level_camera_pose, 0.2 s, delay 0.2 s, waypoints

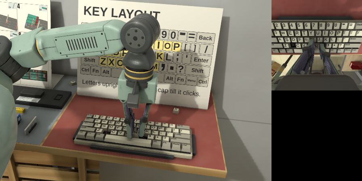R 17 425 541, 0 100 0, 99 0 -15, 14. Camera 474, 2 50 86, 100 -4 0
R504606385500600500599500485014

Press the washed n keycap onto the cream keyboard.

R504607385500600500599500485020
